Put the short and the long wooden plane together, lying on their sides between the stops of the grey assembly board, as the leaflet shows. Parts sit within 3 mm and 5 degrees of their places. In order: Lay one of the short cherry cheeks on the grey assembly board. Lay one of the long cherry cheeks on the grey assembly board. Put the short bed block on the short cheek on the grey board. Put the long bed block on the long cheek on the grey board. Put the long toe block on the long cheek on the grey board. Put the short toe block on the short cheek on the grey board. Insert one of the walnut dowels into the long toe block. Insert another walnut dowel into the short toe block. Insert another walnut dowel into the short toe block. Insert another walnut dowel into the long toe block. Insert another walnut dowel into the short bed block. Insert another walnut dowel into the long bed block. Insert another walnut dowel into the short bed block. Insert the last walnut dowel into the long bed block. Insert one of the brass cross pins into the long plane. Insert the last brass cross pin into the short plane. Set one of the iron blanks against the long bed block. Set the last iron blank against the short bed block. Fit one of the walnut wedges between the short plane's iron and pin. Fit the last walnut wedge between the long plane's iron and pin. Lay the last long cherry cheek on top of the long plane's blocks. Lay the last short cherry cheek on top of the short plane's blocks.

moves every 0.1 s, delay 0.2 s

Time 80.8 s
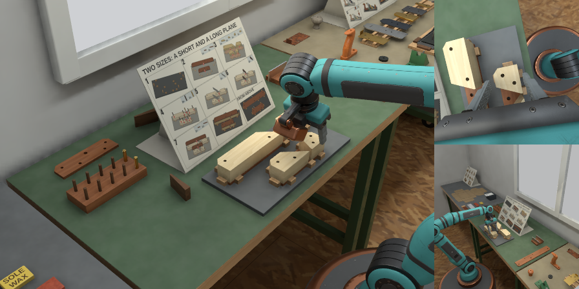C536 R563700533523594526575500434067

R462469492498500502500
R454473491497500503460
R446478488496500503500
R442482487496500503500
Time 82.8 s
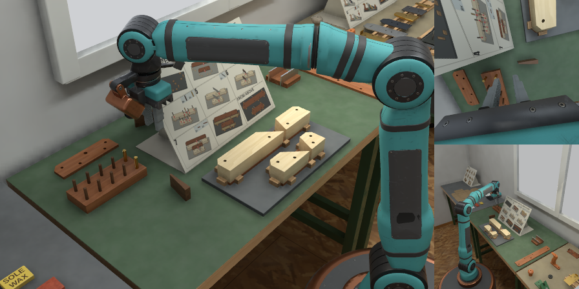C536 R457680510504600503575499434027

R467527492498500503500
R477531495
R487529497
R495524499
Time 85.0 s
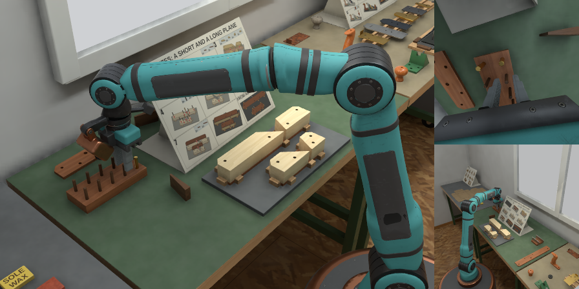C536 R441707507500600500575500434023

hold
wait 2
R501489500
R502480500
R506471501
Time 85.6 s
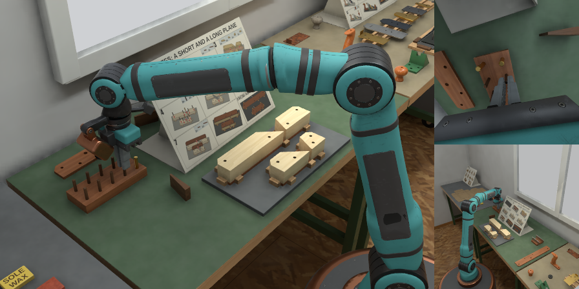C536 R441706507500600499575499434007

R513469502
R528470504
R543474507
R554478509
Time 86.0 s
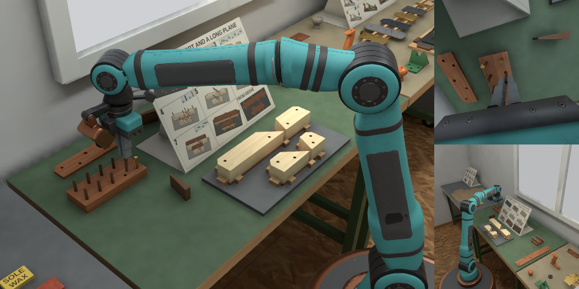C536 R446696507500600499575499434007

R557480511
R557483514
R557485518
R557487522
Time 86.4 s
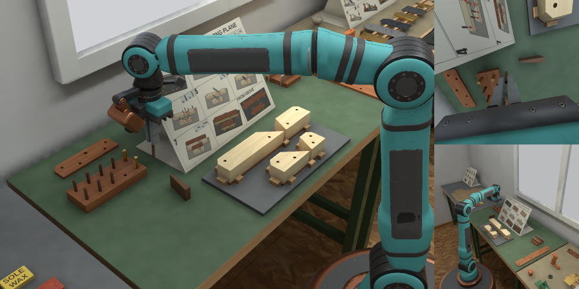C536 R466688511500600499575500434007

R556489525
R554491528
R553492530
R552492532
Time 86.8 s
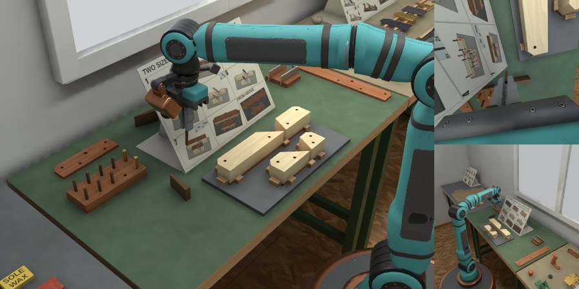C536 R487684520500600499575500434007

R552493533501500500500
R552493534
R552494535
R551494535
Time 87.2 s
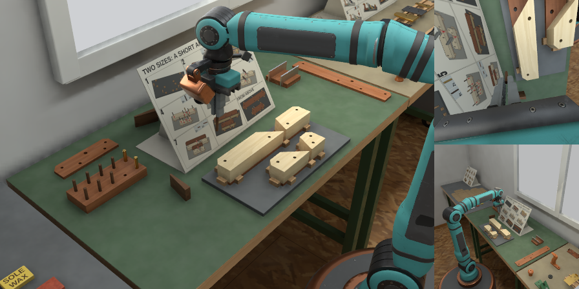C536 R506682532499600499575500434007

R551495535
R551496535
R551497536
R550498536
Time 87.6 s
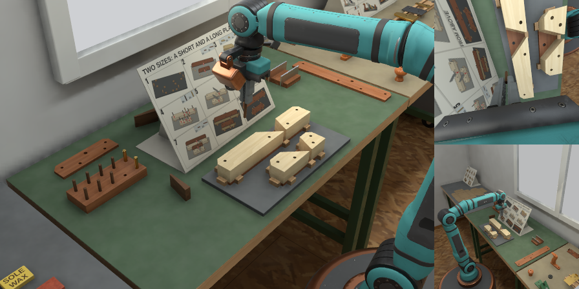C536 R525681545499600499575500434007

R550499536501500499500
R551500536
R550503536
R546507533
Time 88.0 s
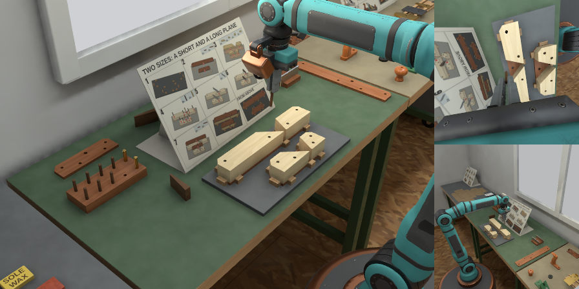C536 R543681559499600499575500434007

R539511528
R526515519
R514516510
R506511503
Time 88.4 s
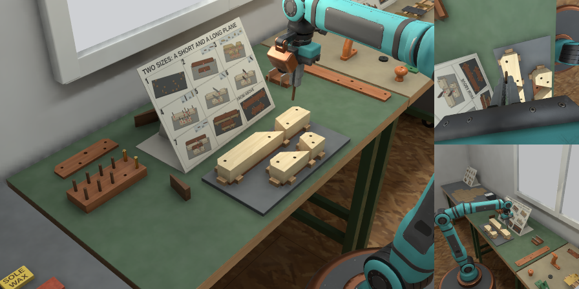C536 R557684569499600499575500434007

hold
hold
hold
hold
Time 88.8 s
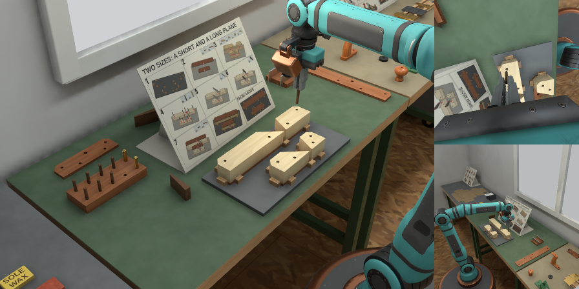C536 R559688570500600500575500434007

R500504499500500498500
R500509499501500497500
R500512499501500497500
R501510499
R501508500
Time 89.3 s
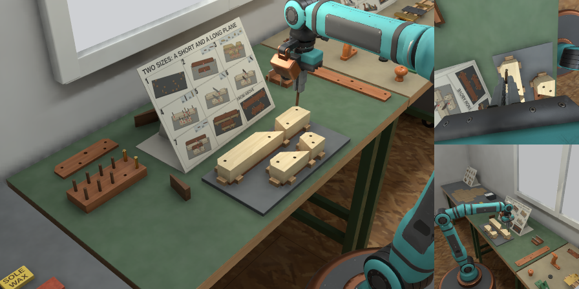C536 R559690570503600501575498434007

R501507500
R501508500
R501510499
R501516499
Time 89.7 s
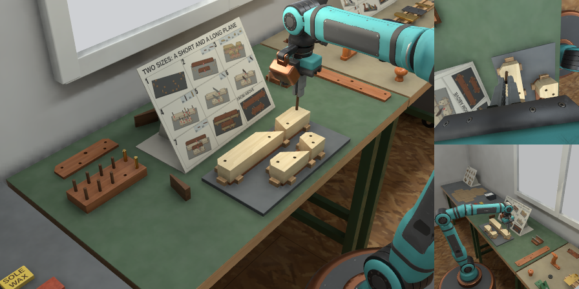C536 R559693570503600501575498434007

R501517499
R501516499
R501514499
R501510499
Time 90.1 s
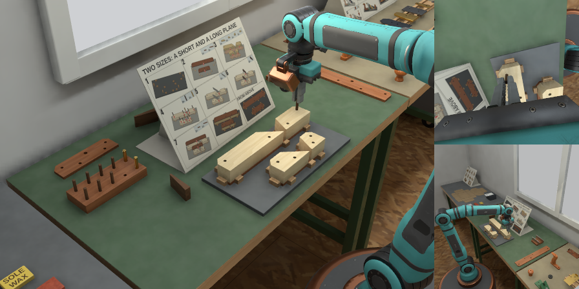C536 R559700570503600501575498434007

R501508499
R501506499
R501506500
R501504500
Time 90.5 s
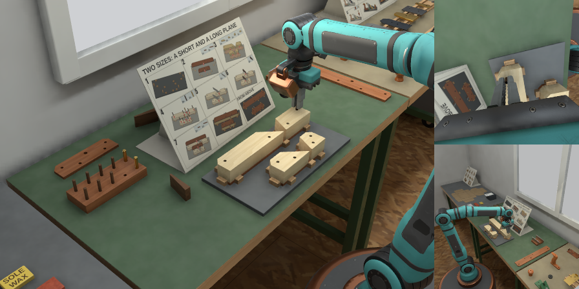C536 R559704570503600501575498434007

R501503500
hold
hold
hold
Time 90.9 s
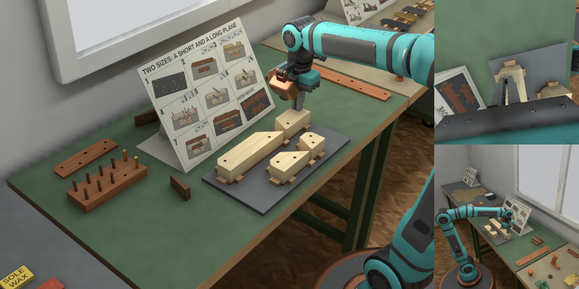C536 R559705570503600501575498434007

R501500499500500500510
hold
hold
hold
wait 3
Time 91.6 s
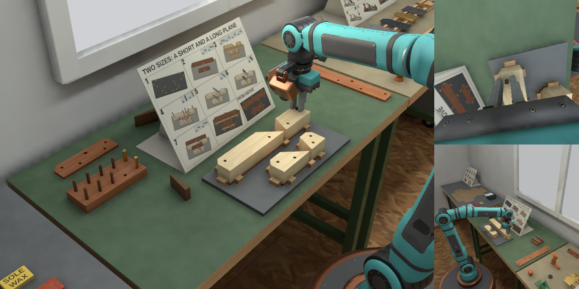C536 R559705570503600501575498434017

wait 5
R500490498
R498481497
R488475491
R476476485
R462480477
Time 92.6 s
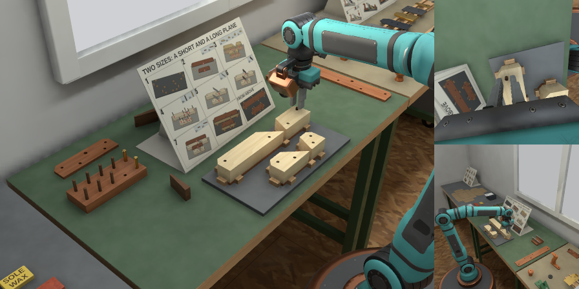C536 R557700569503600501575498434017

R454483472
R449486469
R448487468499500500509
R448488466499502501500
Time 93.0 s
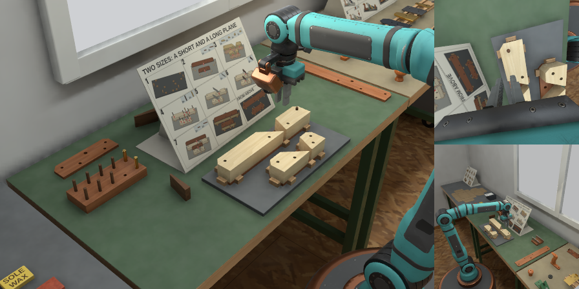C536 R541694560504600501575498434017

R449488465499503501500
R450488464500505502500
R451488463500506501500
R451488462499506502500
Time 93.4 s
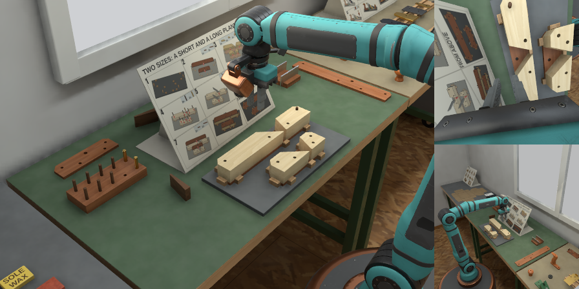C536 R522689547504600501572498431026

R451489461499506501500
R452488462499506502500
R452489462500507501500
R451490463499507501500
